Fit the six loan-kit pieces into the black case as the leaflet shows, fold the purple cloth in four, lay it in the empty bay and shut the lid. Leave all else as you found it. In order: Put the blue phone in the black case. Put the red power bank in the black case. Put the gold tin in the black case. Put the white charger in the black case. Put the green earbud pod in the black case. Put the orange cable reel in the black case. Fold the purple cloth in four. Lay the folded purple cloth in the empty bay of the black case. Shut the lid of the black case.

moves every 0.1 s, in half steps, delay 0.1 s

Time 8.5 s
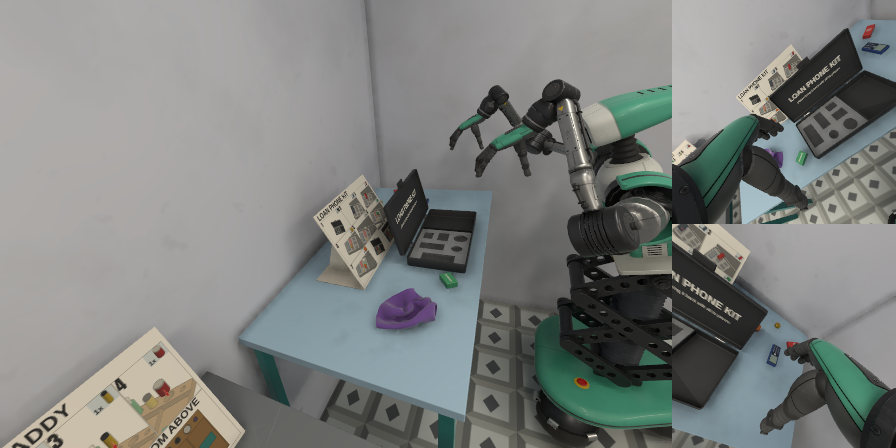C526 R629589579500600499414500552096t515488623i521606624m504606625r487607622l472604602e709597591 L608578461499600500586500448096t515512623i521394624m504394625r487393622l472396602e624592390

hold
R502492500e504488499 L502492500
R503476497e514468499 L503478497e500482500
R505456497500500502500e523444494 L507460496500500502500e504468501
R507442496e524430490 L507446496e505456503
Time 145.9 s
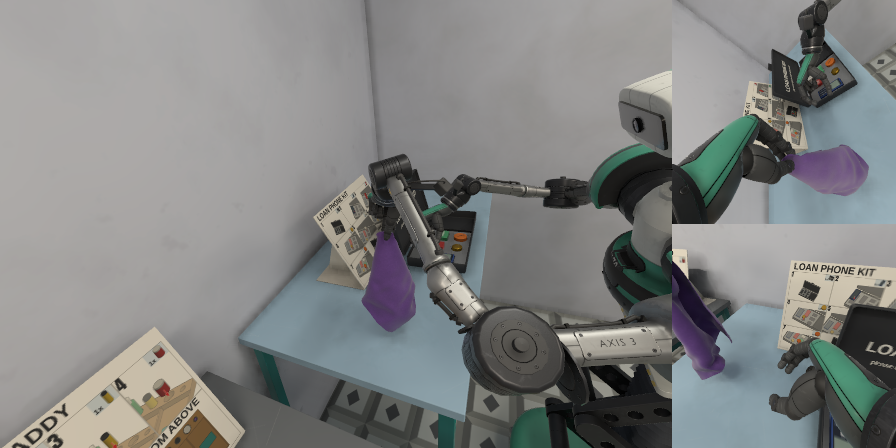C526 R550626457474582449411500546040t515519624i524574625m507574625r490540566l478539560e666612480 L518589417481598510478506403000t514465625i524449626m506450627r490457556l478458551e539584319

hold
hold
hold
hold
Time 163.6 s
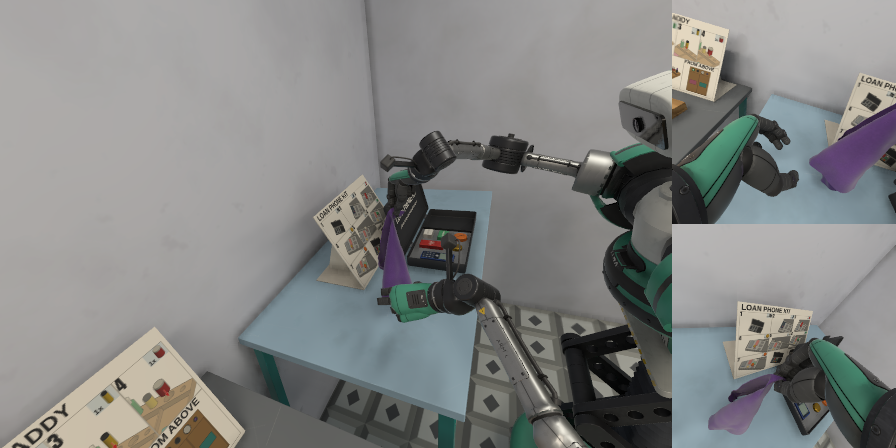C526 R527585439482598509476486596000t515540625i524550625m506549626r490543556l478542551e607566459 L521622398499564576600500501041t515481624i524425625m506425625r490460566l479461560e557609278

hold
hold
hold
hold
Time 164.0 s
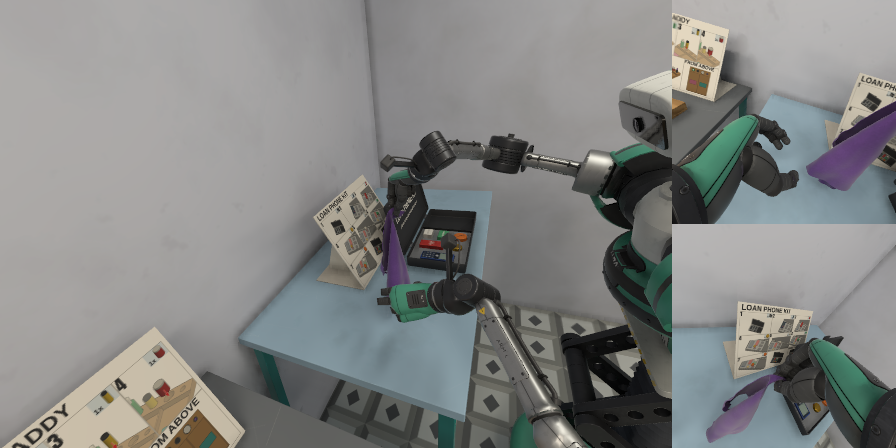C526 R527585439482598509476486596000t515540625i524550625m506549626r490543556l478542551e607566459 L521622398499565576600500501041t515481624i524425625m506425625r490460566l479461560e557609278

hold
hold
hold
hold
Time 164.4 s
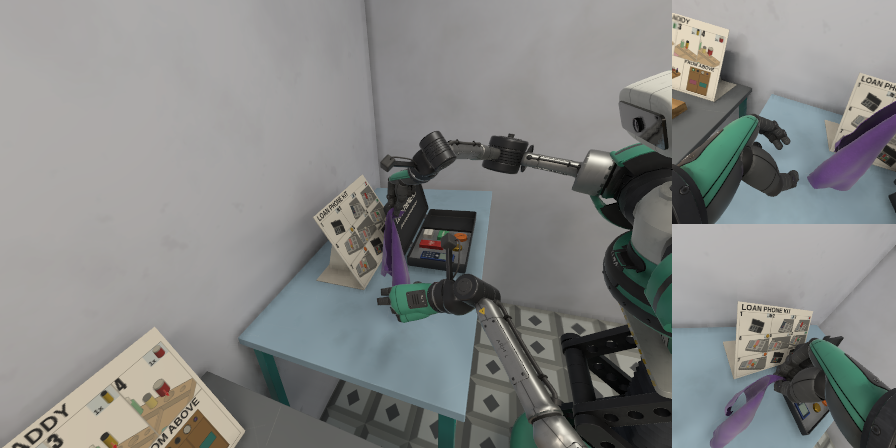C526 R527585439482598509476486596000t515540625i524550625m506549626r490543556l478542551e607566459 L521622398499565576600500501041t515481624i524425625m506425625r490460566l479461560e557609278

hold
hold
hold
hold
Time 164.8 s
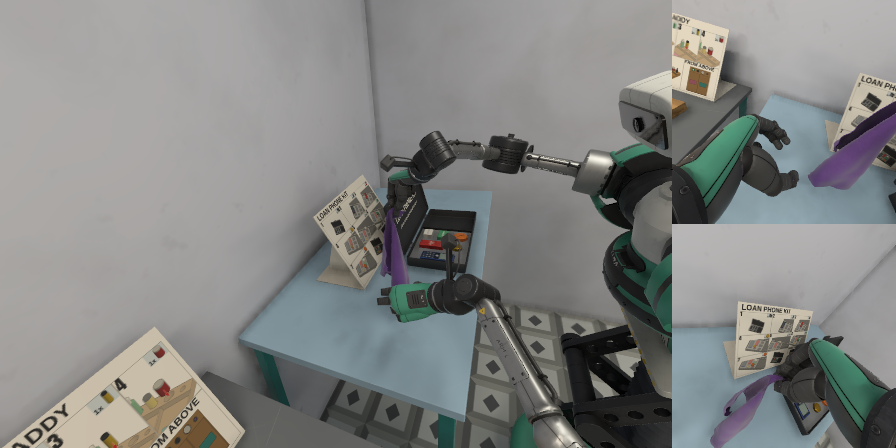C526 R527585439482598509476486596000t515540625i524550625m506549626r490543556l478542551e607566459 L521622398499565576600500501041t515481624i524425625m506425625r490460566l479461560e557609278

hold
hold
hold
hold
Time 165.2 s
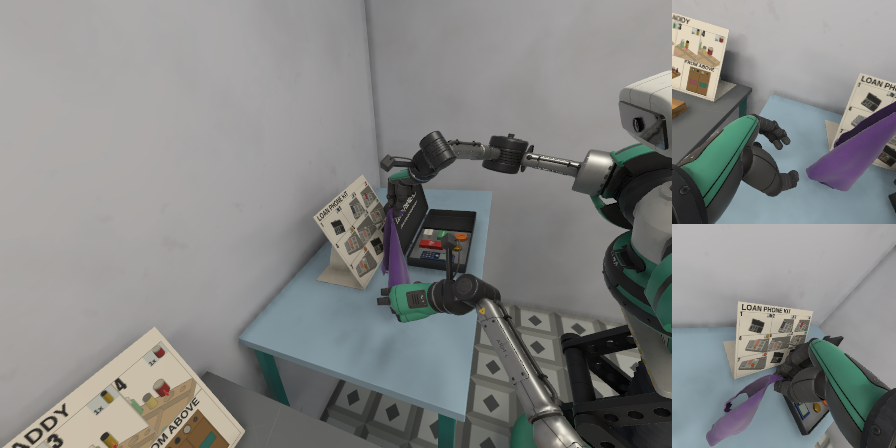C526 R527585439482598509476486596000t515540625i524550625m506549626r490543556l478542551e607566459 L521622398499565576600500501041t515481624i524425625m506425625r490460566l479461560e557609278

hold
hold
hold
hold
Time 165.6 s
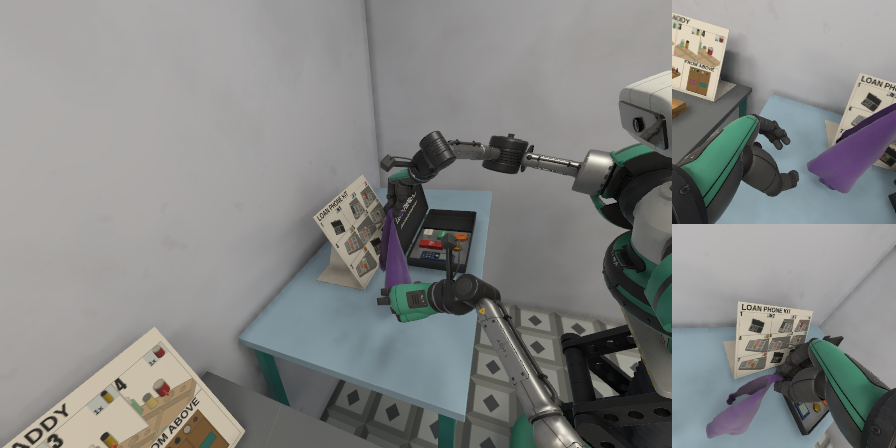C526 R527585439482598509476486596000t515540625i524550625m506549626r490543556l478542551e607566459 L521622398499565576600500501041t515481624i524425625m506425625r490460566l479461560e557609278

hold
hold
R500508500e505492503 L494496516500504500500t500495500i500505500m500504500
R500518500e508494506 L485490532500508500500
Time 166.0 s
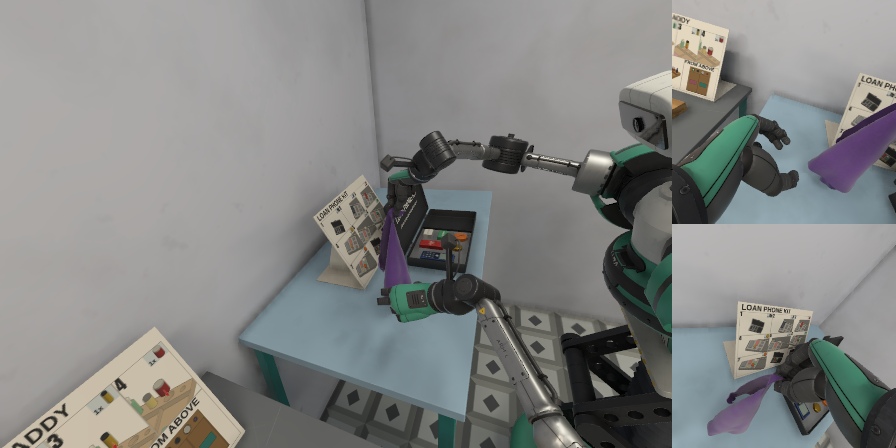C526 R527585439482598509476486596000t515540625i524550625m506549626r490543556l478542551e607566459 L521622398499564576600500501041t515481624i524425625m506425625r490460566l479461560e557609278

L476486551502510500500i500505500m500504500
R500506500 L471484559500510500500t500501500i500501500m500500501
L474486554500510500500t500496500i500503500m500502500r500500499l500500499
L479488542500510500500t500499500i500501500m500502500r499500500
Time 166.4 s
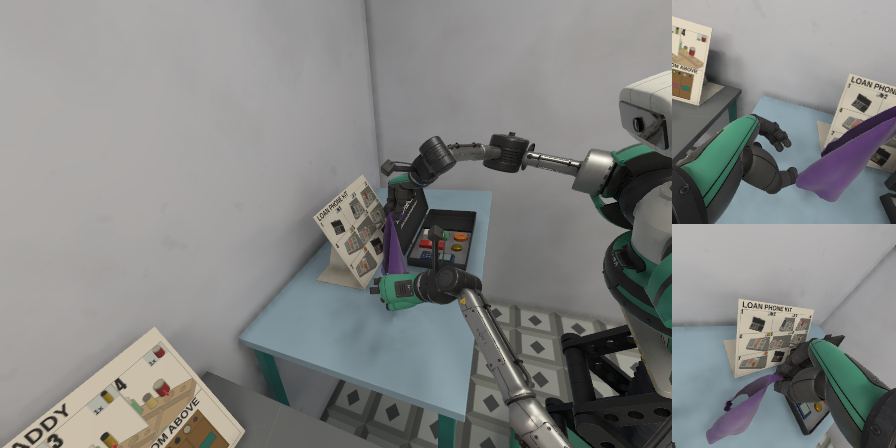C526 R527588439482598510476486596000t515540625i524550625m506549626r490543556l478542551e607565460 L517620407504564576600500495032t515477624i524431626m506429625r490460566l479461560e553611286

L489492523i500502500r499500500
L496496507t500495499i500503499m500504499r500500499l500500499
R502498500 Lt500499500i500499500m500501500r501500500l500500501
hold
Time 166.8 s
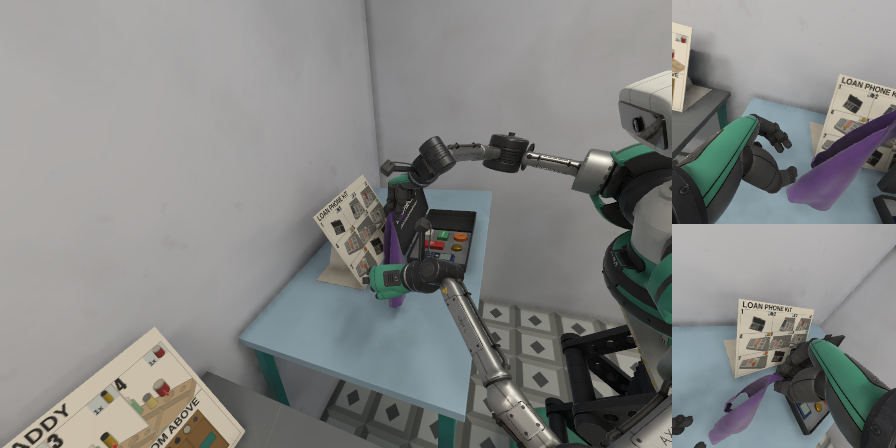C526 R527588439482598509476486596000t515540625i524550625m506549626r490543556l478542551e607565460 L514618412508564576599500490027t515474624i524433625m506432625r490460566l479461559e551611292

Lr500500501
hold
hold
hold
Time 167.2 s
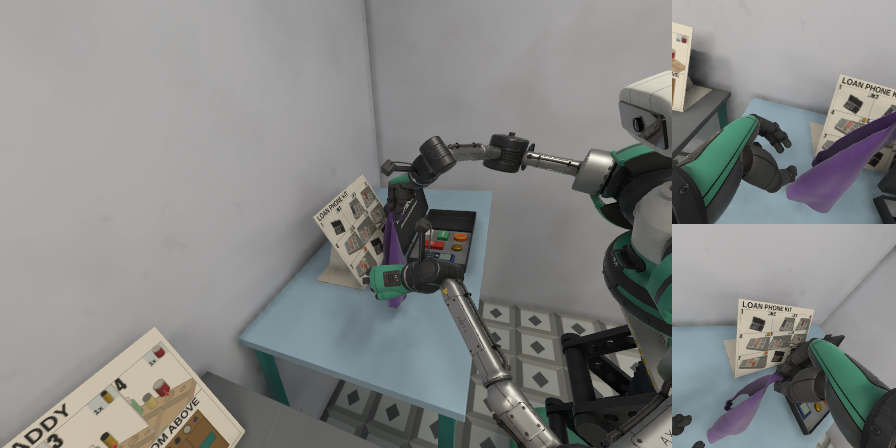C526 R527588439482598509476486596000t515540625i524550625m506549626r490543556l478542551e607565460 L514618412507564576600500490027t515474624i524431625m506432625r490460566l478461560e551611292

hold
hold
hold
hold
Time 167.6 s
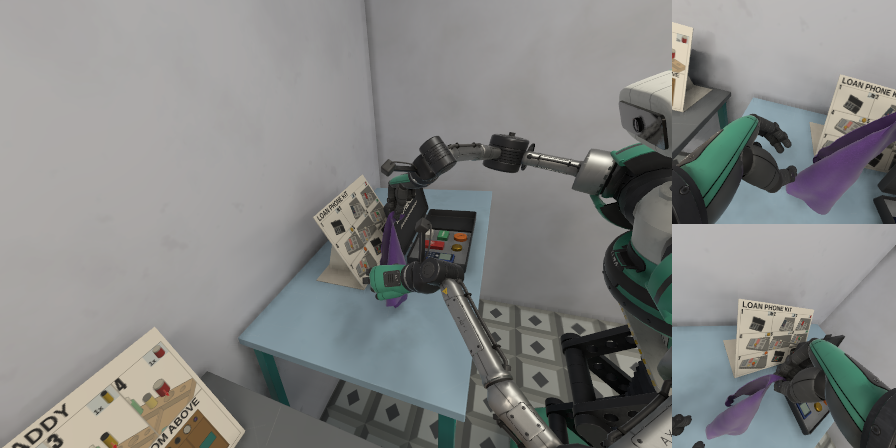C526 R527588439482598509476486596000t515540625i524550625m506549626r490543556l478542551e607565460 L514618412507564576600500490027t515474624i524431625m506432625r490460566l478461560e551611292

hold
hold
hold
hold
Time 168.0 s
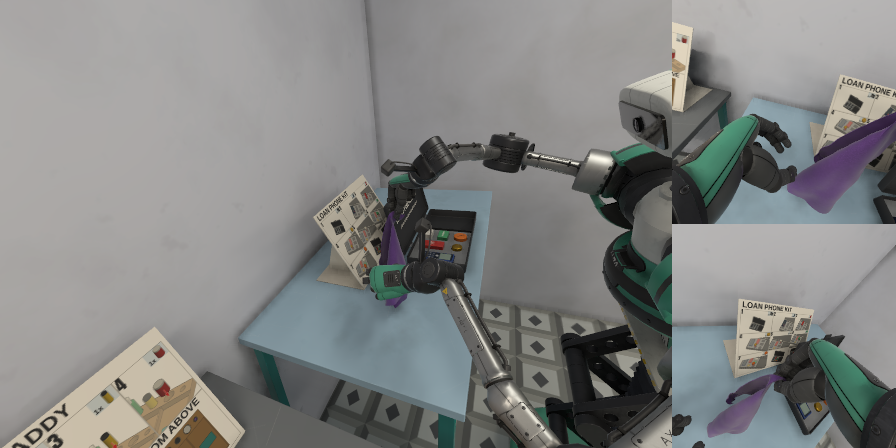C526 R527588439482598509476486596000t515540625i524550625m506549626r490543556l478542551e607565460 L514618412507564576600500490027t515474624i524431625m506432625r490460566l478461560e551611292

hold
hold
hold
hold
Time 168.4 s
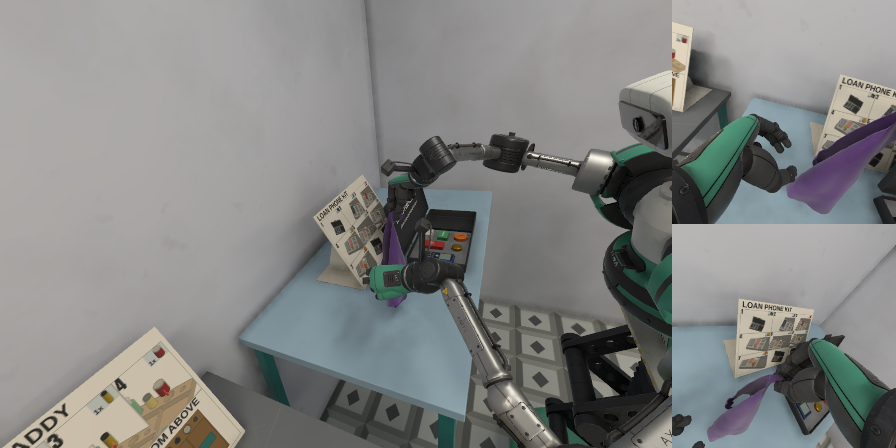C526 R527588439482598509476486596000t515540625i524550625m506549626r490543556l478542551e607565460 L514618412507564576600500490027t515474624i524431625m506432625r490460566l478461560e551611292

hold
hold
hold
hold
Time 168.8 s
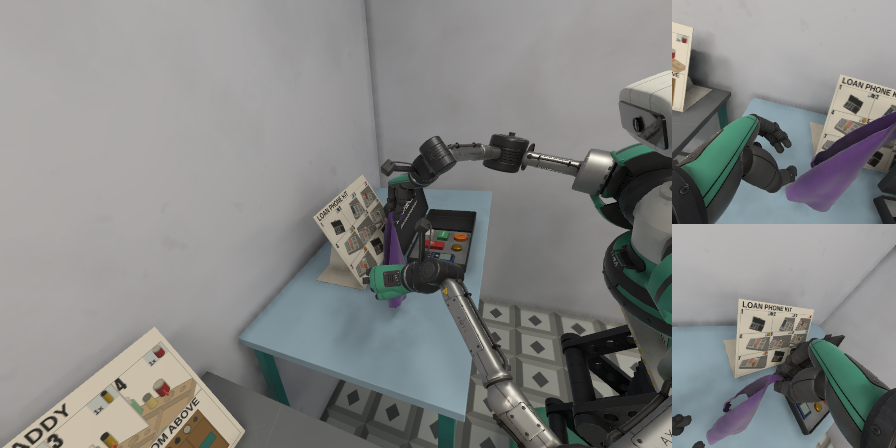C526 R527588439482598509476486596000t515540625i524550625m506549626r490543556l478542551e607565460 L514618412507564576600500490027t515474624i524431625m506432625r490460566l478461560e551611292

hold
hold
hold
hold
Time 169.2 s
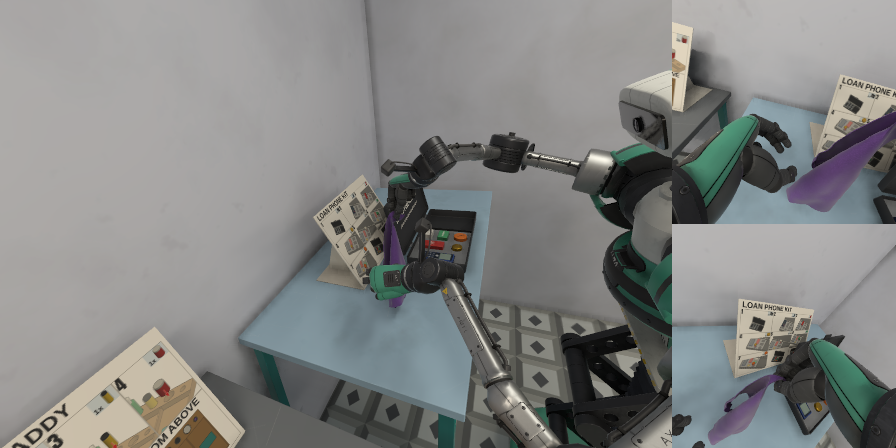C526 R527588439482598509476486596000t515540625i524550625m506549626r490543556l478542551e607565460 L514618412507564576600500490027t515474624i524431625m506432625r490460566l478461560e551611292

hold
hold
hold
hold
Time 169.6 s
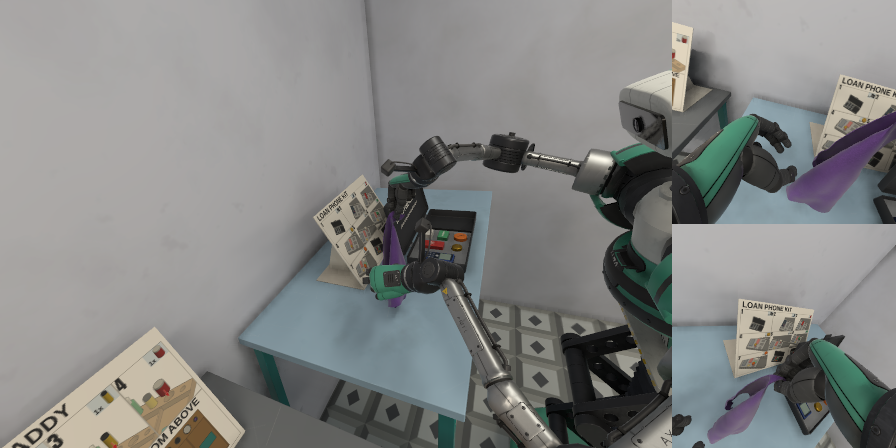C526 R527588439482598509476486596000t515540625i524550625m506549626r490543556l478542551e607565460 L514618412507564576600500490027t515474624i524431625m506432625r490460566l478461560e551611292

hold
hold
hold
hold
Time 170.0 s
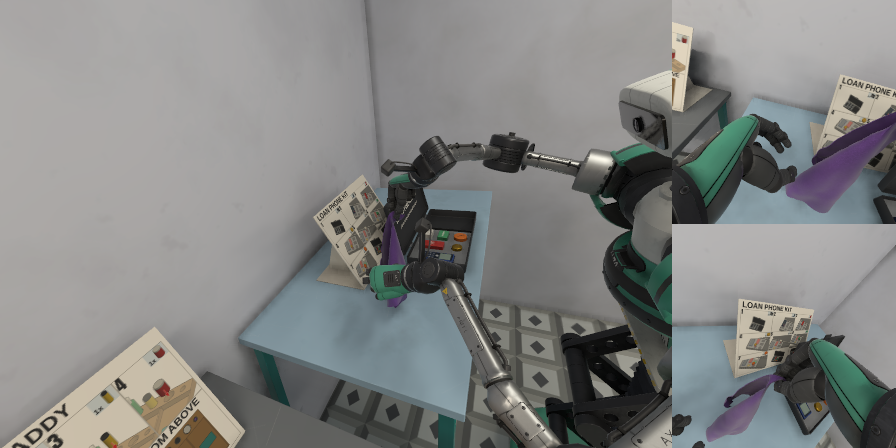C526 R527588439482598509476486596000t515540625i524550625m506549626r490543556l478542551e607565460 L514618412507564576600500490027t515474624i524431625m506432625r490460566l478461560e551611292

hold
hold
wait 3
L497502513502502500500t500499500i500502500m500501500
L495508528504504499500t500497500r500500499l500500499
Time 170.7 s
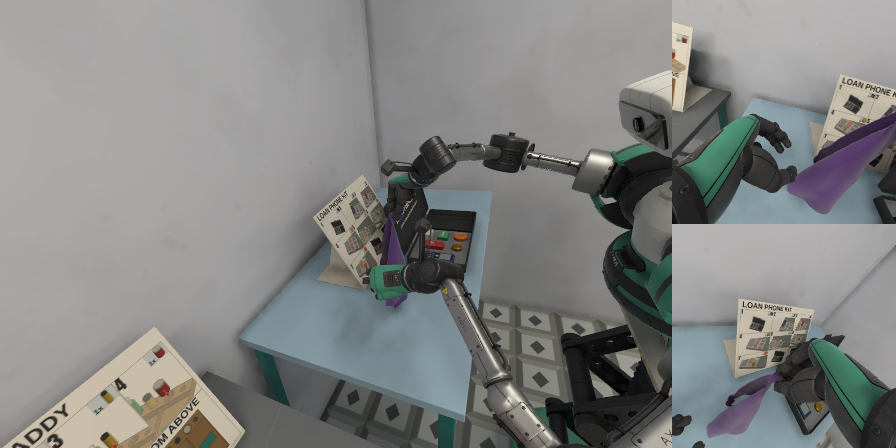C526 R527588439482598509476486596000t515540625i524550625m506549626r490543556l478542551e607565460 L514618412507564576600500490027t515474624i524431625m506432625r490460566l478461560e551611292

L491512546508506498500t500499500r500499500
L489516556508508498500t500497500i500502500m500501500r500500499e494510541
L492516560508508498500t500501500i500501500r500500501l501500500
L497514554506506501500t500501500
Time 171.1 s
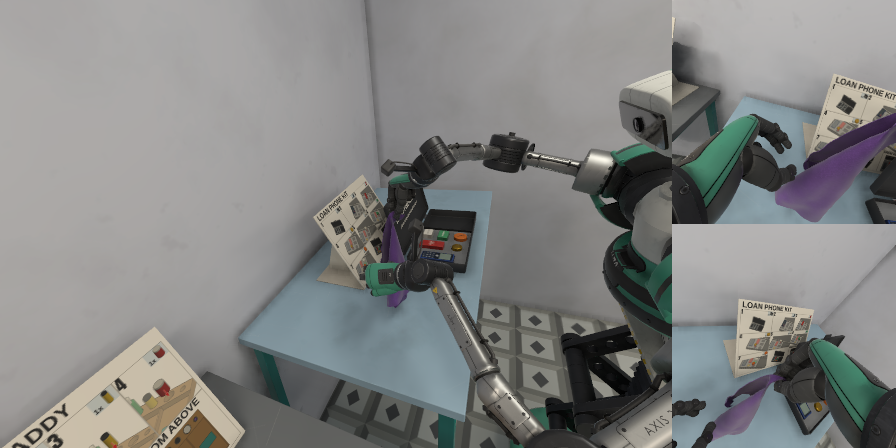C526 R527588439482598510476486596000t515540625i524550625m506549626r490543556l478542551e607565460 L512621420511561578599500486024t515472624i524434625m506433625r490460566l478461559e550613298

L500512549
L503510547
L506508542
L506506533
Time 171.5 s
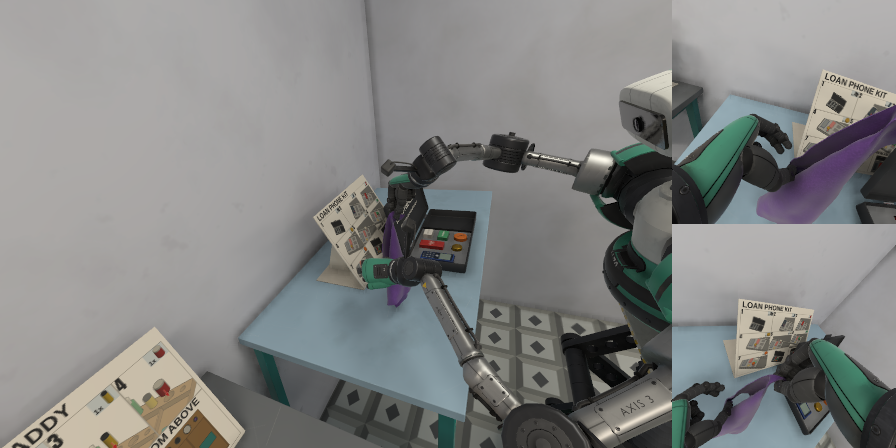C526 R527588439482598510476486596000t515540625i524550625m506549626r490543556l478542551e607565460 L512623431514559580599500483024t515473624i524434625m506434625r490460566l479461559e549616307

L502502518
L501500506
hold
hold
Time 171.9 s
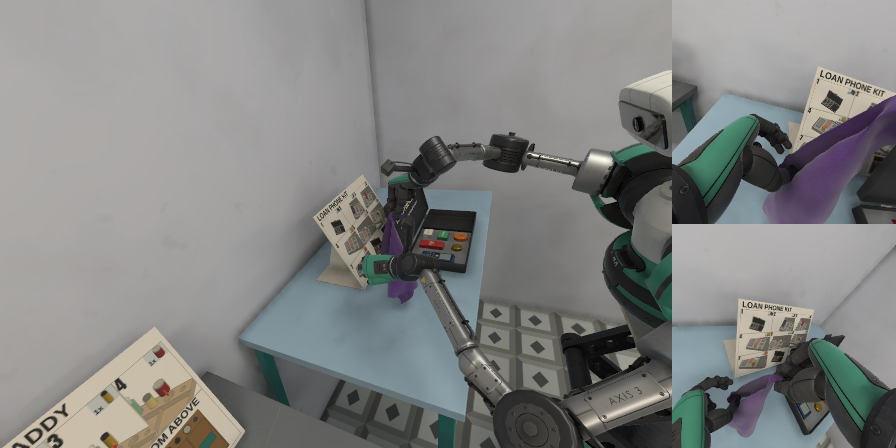C526 R527588439482598509476486596000t515540625i524550625m506549626r490543556l478542551e607565460 L513624436513559580599500483024t515473624i524434625m506434625r490460566l479461559e549617312

hold
hold
hold
hold
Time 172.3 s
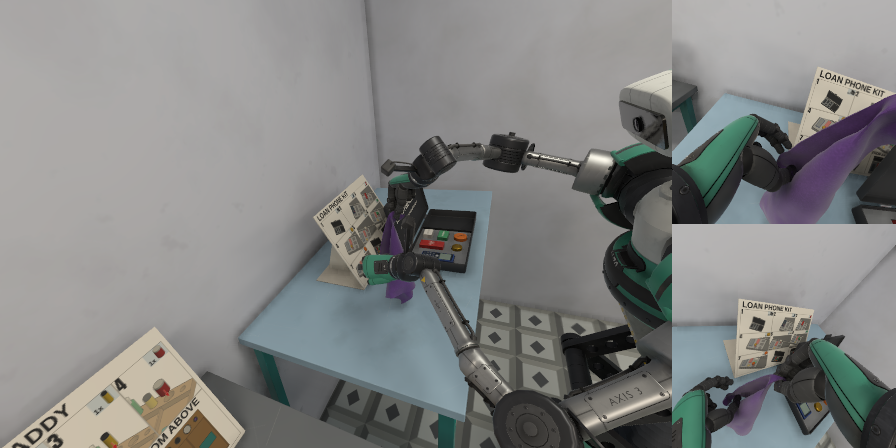C526 R527588439482598509476486596000t515540625i524550625m506549626r490543556l478542551e607565460 L513624436513559580599500483024t515473624i524434625m506434625r490460566l479461559e549617312

hold
hold
hold
hold
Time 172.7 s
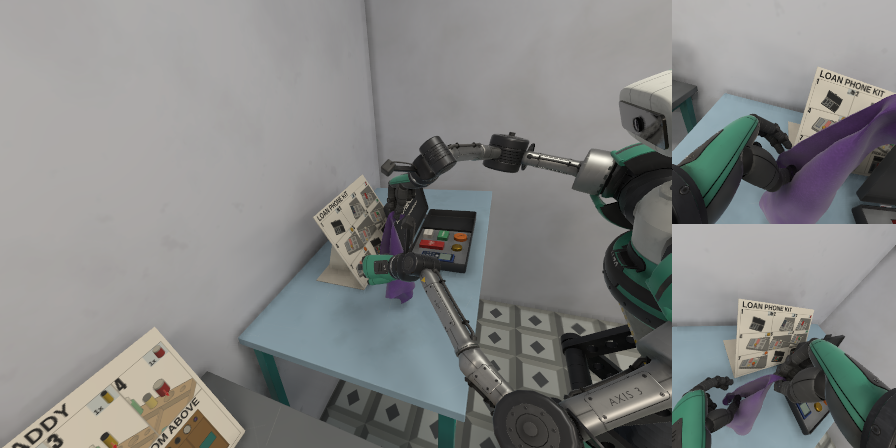C526 R527588439482598509476486596000t515540625i524550625m506549626r490543556l478542551e607565460 L513624436513559580599500483024t515473624i524434625m506434625r490460566l479461559e549617312

hold
hold
hold
L501504496t500496500i500505500m500504500
